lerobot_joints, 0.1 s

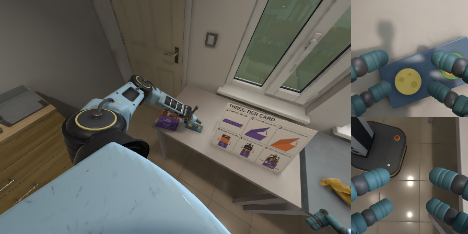R joints 21 78 -38 107 114 -75 -1, 360 -270 233, -17 60 -78, 96 28 0, 34, tips 19 -25 109, 19 25 109, -19 25 110, -19 -25 110. L joints 66 48 -113 74 -134 27 -25, 551 334 37, 47 2 -88, 4 -100 1, 37, tips 19 27 111, 19 -27 111, -19 -27 111, -19 27 111. Torso joints 832. Base. Head 46 52. Camera 105 54 745, 43 45 -79, 72 -69 0
{"right_j1.pos": 20.6, "right_j2.pos": 78.3, "right_j3.pos": -37.9, "right_j4.pos": 107.4, "right_j5.pos": 113.6, "right_j6.pos": -74.7, "right_j7.pos": -1.1, "right_grip.pos": 30, "right_thumb_x.pos": 18.6, "right_thumb_y.pos": -25.0, "right_thumb_z.pos": 109.2, "right_index_x.pos": 18.6, "right_index_y.pos": 25.0, "right_index_z.pos": 109.2, "right_middle_x.pos": -18.6, "right_middle_y.pos": 25.0, "right_middle_z.pos": 109.7, "right_ring_x.pos": -18.6, "right_ring_y.pos": -25.3, "right_ring_z.pos": 109.5, "left_j1.pos": 65.5, "left_j2.pos": 48.3, "left_j3.pos": -113.3, "left_j4.pos": 74.5, "left_j5.pos": -133.5, "left_j6.pos": 26.9, "left_j7.pos": -25.1, "left_grip.pos": 33, "left_thumb_x.pos": 18.6, "left_thumb_y.pos": 26.8, "left_thumb_z.pos": 111.1, "left_index_x.pos": 18.6, "left_index_y.pos": -26.7, "left_index_z.pos": 111.0, "left_middle_x.pos": -18.6, "left_middle_y.pos": -26.7, "left_middle_z.pos": 111.0, "left_ring_x.pos": -18.6, "left_ring_y.pos": 26.7, "left_ring_z.pos": 111.2, "t1.pos": 831.7, "forward.pos": 0.0, "left.pos": 0.0, "turn_left.pos": 0.0, "pan.pos": 46.1, "tilt.pos": 51.9}

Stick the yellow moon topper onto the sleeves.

{"right_j1.pos": 20.6, "right_j2.pos": 78.3, "right_j3.pos": -37.9, "right_j4.pos": 107.4, "right_j5.pos": 113.7, "right_j6.pos": -74.7, "right_j7.pos": -1.2, "right_grip.pos": 30, "right_thumb_x.pos": 18.6, "right_thumb_y.pos": -25.5, "right_thumb_z.pos": 109.2, "right_index_x.pos": 18.6, "right_index_y.pos": 25.0, "right_index_z.pos": 109.1, "right_middle_x.pos": -18.6, "right_middle_y.pos": 24.8, "right_middle_z.pos": 110.3, "right_ring_x.pos": -18.6, "right_ring_y.pos": -25.2, "right_ring_z.pos": 109.4, "left_j1.pos": 63.3, "left_j2.pos": 46.3, "left_j3.pos": -113.1, "left_j4.pos": 70.8, "left_j5.pos": -134.2, "left_j6.pos": 24.9, "left_j7.pos": -24.6, "left_grip.pos": 33, "left_thumb_x.pos": 18.6, "left_thumb_y.pos": 27.0, "left_thumb_z.pos": 111.0, "left_index_x.pos": 18.6, "left_index_y.pos": -27.2, "left_index_z.pos": 110.8, "left_middle_x.pos": -18.6, "left_middle_y.pos": -27.2, "left_middle_z.pos": 110.9, "left_ring_x.pos": -18.6, "left_ring_y.pos": 26.8, "left_ring_z.pos": 111.1, "t1.pos": 831.8, "forward.pos": 0.1, "left.pos": 0.1, "turn_left.pos": 0.0, "pan.pos": 46.1, "tilt.pos": 51.9}
